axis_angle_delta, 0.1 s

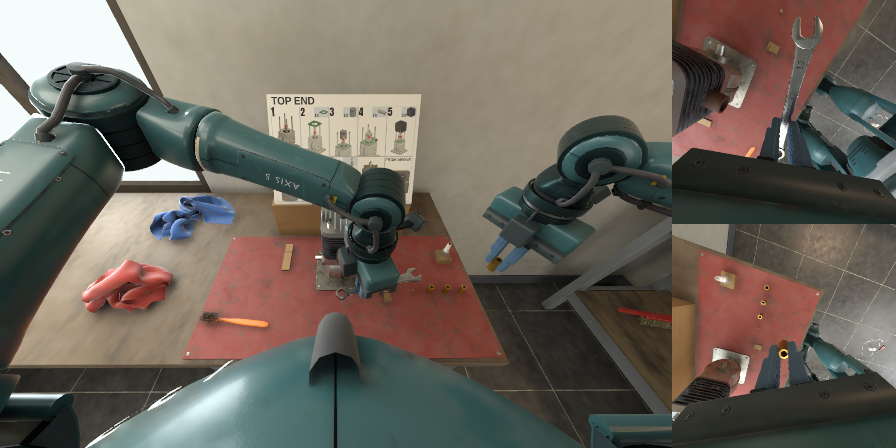R 341 -290 260, 0 0 -100, -86 -51 0, 12. L 317 -51 210, 1 0 -100, -97 -26 -1, 12. Base. Head 0 46. Camera 110 0 590, 70 0 -72, 0 -100 0

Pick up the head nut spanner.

right gripper: 0.0
left position: 0.1 1.2 5.0; rotation: 0.00 0.07 1.00 7.5; gripper: 0.0
base: 0.0 0.0 0.0
